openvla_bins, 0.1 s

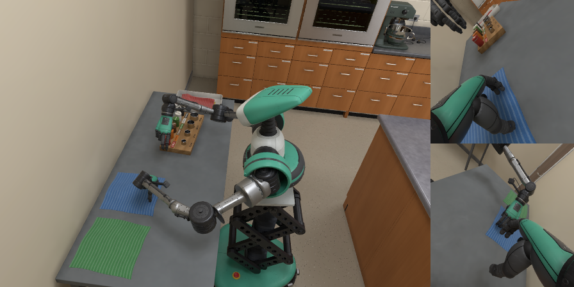R -246 -6 1630, -11 78 61, -11 60 -79, 70, tips 15 5 124, 24 89 125, 6 89 125, -10 40 66, -21 39 60. L -305 240 1551, -11 77 63, -10 62 -77, 70, tips 15 -4 124, 24 -89 125, 6 -89 125, -10 -40 66, -22 -39 60. Base. Camera 1190, 7 -78 -62

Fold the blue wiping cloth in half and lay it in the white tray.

128 128 128 128 128 128 185 128 128 128 128 128 128 128 128 128 128 128 128 128 128 128 128 129 129 128 128 128 185 128 128 128 128 128 128 128 128 128 128 128 128 128 128 128 128 128 128
